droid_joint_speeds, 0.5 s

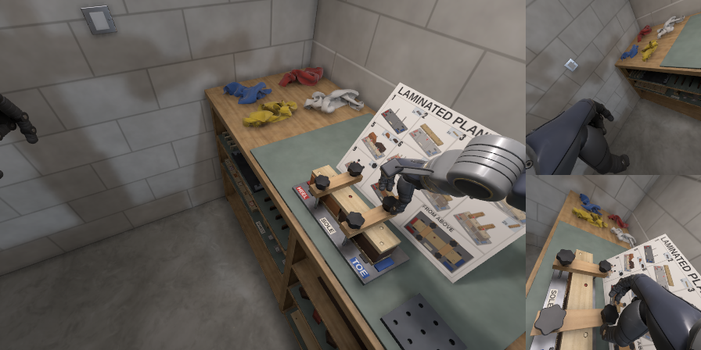R joints 76 102 -94 117 68 -56 57, 462 -285 157, 1 1 -100, 100 -8 1, 50, tips 15 14 124, 24 79 125, 7 80 125, -10 40 66, -21 39 60. L joints 89 97 -49 103 95 -92 18, 403 382 342, 0 0 -100, -100 0 0, 44, tips 15 -6 124, 15 -87 125, 6 -44 74, -10 -40 66, -21 -39 59. Torso joints 590. Base. Head 0 46. Camera 113 0 592, 69 0 -72, 0 -100 0

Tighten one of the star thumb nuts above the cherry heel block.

[-0.14, -0.16, 0.20, -0.40, 0.56, 0.05, -1.20, 0.48, 0.000, 0.000, 0.000, 0.000, 0.000, 0.000, 0.000, 0.000, 0.000, 0.000, 0.000, 0.000, 0.000, 0.000, 0.000, 0.00, 0.00, 0.00, 0.00, 0.00, 0.00, 0.00, 0.54, 0.000, 0.000, 0.000, 0.000, 0.000, 0.000, 0.000, 0.000, 0.000, 0.000, 0.000, 0.000, 0.000, 0.000, 0.000, 0.000, 0.000, 0.000, 0.000, 0.00, 0.00]
